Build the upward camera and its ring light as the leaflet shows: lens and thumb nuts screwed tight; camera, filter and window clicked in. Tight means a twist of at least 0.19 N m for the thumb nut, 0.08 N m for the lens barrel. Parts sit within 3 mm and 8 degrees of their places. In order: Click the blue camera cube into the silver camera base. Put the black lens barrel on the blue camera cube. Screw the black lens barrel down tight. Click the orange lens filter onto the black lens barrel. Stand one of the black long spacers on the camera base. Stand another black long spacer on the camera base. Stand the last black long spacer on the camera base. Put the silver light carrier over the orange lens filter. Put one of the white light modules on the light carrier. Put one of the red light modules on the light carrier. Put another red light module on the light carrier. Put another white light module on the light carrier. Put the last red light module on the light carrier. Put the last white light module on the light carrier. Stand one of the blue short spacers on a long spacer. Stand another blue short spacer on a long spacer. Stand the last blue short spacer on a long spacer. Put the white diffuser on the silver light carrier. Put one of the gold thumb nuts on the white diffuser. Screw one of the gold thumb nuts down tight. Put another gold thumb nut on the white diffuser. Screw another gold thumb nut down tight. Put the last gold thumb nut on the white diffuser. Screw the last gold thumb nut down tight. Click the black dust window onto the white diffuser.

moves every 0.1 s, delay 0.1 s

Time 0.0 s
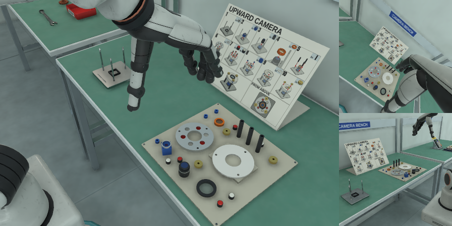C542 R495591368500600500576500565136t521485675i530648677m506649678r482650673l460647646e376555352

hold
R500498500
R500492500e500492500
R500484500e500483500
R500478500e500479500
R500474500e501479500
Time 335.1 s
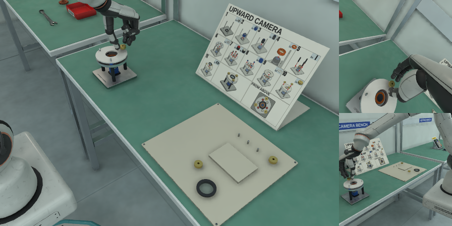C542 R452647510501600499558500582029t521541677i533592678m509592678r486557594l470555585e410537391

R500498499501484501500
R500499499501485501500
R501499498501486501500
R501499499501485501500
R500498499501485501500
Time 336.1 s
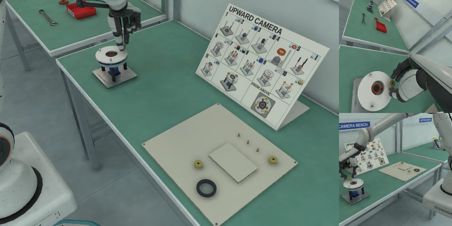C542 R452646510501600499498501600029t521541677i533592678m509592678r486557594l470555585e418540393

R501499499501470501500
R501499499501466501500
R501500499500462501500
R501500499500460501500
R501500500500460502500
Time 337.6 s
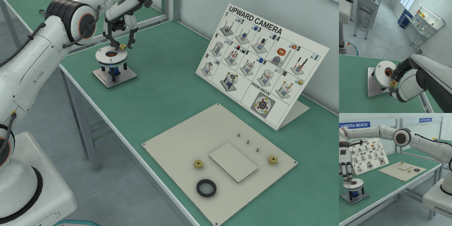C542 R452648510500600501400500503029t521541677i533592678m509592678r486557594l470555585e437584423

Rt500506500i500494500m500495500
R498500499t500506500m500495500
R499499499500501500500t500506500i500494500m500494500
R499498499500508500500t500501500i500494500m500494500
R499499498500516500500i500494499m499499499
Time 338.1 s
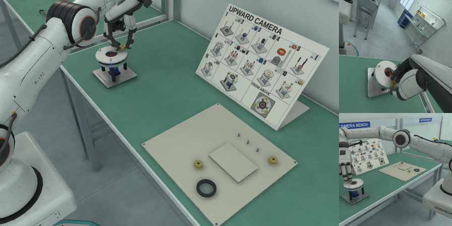C542 R452648511500600499400500506018t522546677i534585679m509586679r486557594l470555585e436583423

R500498498501521500500t500507498i500498499m499498499r500500499l500500499
R501498498501527500500t501514496i499498498m499496498r500500496l500501497
R501498498501532500500t502517495i499496498m500494497r500500496l501501496
R500497498502536500500r500500496l501501496
R500497498502539499500t502514496i499494498r500500496l501501496
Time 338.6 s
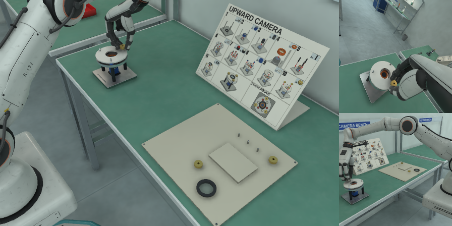C542 R452649510500600497415501552016t521547677i534583678m509585678r486557590l470556581e432560411

R499496498502541499500r500500496
R499496498502541498500r500501496l500501497
R499496499502538498500r500501496l500501497
R499495499502535498500
R499496499502530499500r499501496l500501497
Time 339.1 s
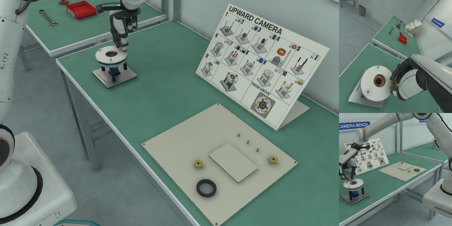C542 R452649510499600498473502596015t521547677i534583678m509585678r487558584l470558576e421543397

R500496499502525498500
R500495499501522498500
R500496499500519498500t503514496r500502499l500501499
R500496499500517499500
R500496498501516499500
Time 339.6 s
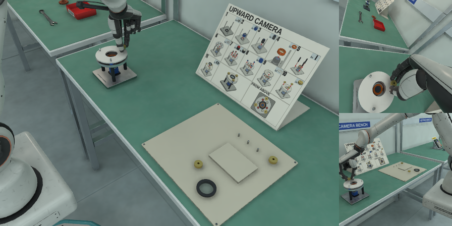C542 R452649510499600499517501599015t521548677i534583678m509586678r486559580l469560573e415539393

R500496499501514498500r499502499
R500496499500514498500
R500496499500514499500
R500496499500515499500
R500496499500517499500
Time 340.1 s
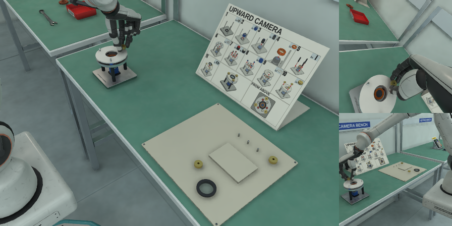C542 R452649510499600500544501590015t522548676i534584678m509586678r485561579l469560572e412538392

R500496499500518499500
R500496499500522499500
R500495499500527499500
R499496499499534499500
R498496499499540499500
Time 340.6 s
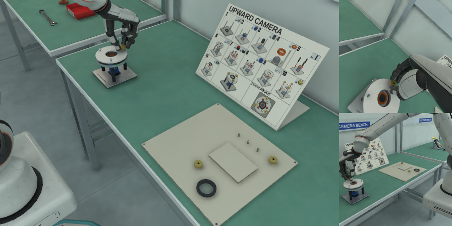C542 R452649510499600500578501563015t522548676i534584678m509586678r485561579l469560572e408540397

R498497499499543498500t501512497i498492498m500492498
R498497499499543498500
R498498499499542499500
R498499500499542500500
R498499500499540500500
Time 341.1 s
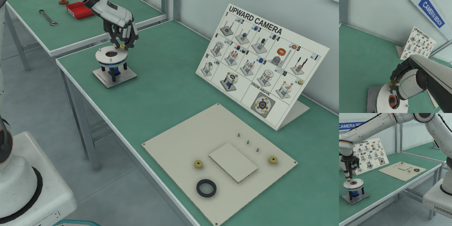C542 R451649511500600501599500487015t522549677i534585679m509586679r485561579l469560572e405554414

R499499499498538500500
R499500499498533500500
R499500499499529501500
R499500498500525501500
R500499498500520501500
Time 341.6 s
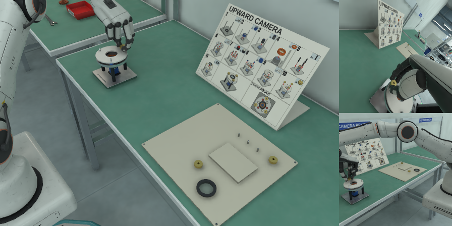C542 R452649511501600500571499430015t522548677i534585679m509586679r485561579l469560572e409578430

R500499497499515501500
R500499497500509501500
hold
R499499497
hold
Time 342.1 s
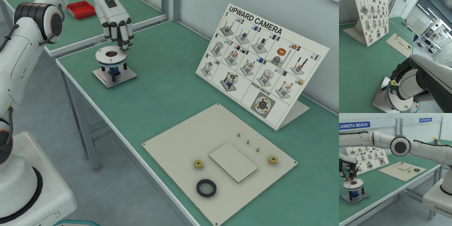C542 R452649511500600500557500418015t522548677i534584679m509586679r485561579l469560572e411590434

Rt501508498i498494498m500494497
Rt500502499i499498499m500498499
R499498498500499500500t500499500i500501500m500501500
R499497498499493500500t500499500i500501500m500502500
R498497498500487500500t500499500i500502500m500502500
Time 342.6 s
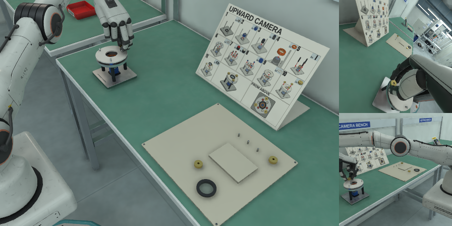C542 R452649511500600499558499419018t522547677i534586679m509587679r485561579l469560572e410588433

R498496498501482500500t500498500i500502500m500502500
R498495498501477500500t500494500i500506500m500505500r500499502l500499502
R498495499501472500500t499495499i499506499m500504499r501496505l501497504
R498495498501468500500i499503499r500497509l501497508
R499496497501465500500t499500500r500500506l501499505
